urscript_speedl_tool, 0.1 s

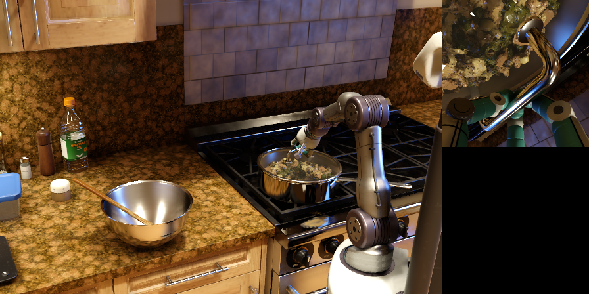R 276 705 1614, -19 74 65, -48 -65 60, 0, tips 0 -8 120, 4 2 122, -2 1 123. Camera 869, 1 40 92, 100 -2 0

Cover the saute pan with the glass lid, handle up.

speedl(in_tool([0.004, -0.015, 0.012, 0.00, 0.00, 0.00]), a=5)
rq_move(193)
set_thumb([0.000, 0.000, 0.000])
set_index([0.000, 0.000, 0.000])
set_middle([0.000, 0.000, 0.000])
